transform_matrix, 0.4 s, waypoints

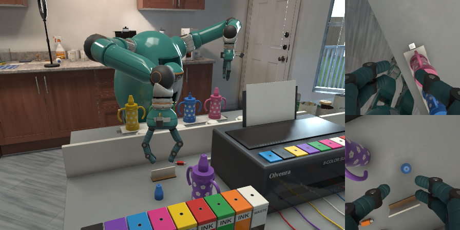R 566 -512 124, 16 -18 -97, -74 -67 0, 36, tips 0 -27 145, 12 26 147, -12 26 146. L 346 232 229, 0 1 -100, 59 -80 0, 35, tips 0 26 145, 12 -26 147, -12 -26 147. Base. Camera 1010 -960 491, -63 70 -35, 74 67 0
right matrix: 0.652 -0.743 0.155 0.566 -0.721 -0.670 -0.177 -0.512 0.236 0.004 -0.972 0.124; gripper: 0.036; thumb: 0.000 -0.027 0.145; index: 0.012 0.026 0.147; middle: -0.012 0.026 0.146
left matrix: 0.805 0.594 0.005 0.346 0.594 -0.805 0.008 0.232 0.008 -0.003 -1.000 0.229; gripper: 0.035; thumb: 0.000 0.026 0.145; index: 0.012 -0.026 0.147; middle: -0.012 -0.026 0.147
base: 0.000 0.000 0.000

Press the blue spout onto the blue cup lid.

right matrix: 0.647 -0.743 0.173 0.582 -0.719 -0.670 -0.186 -0.531 0.254 -0.004 -0.967 0.117
left matrix: 0.805 0.594 0.004 0.346 0.594 -0.805 0.008 0.232 0.008 -0.004 -1.000 0.229; thumb: 0.000 0.027 0.145
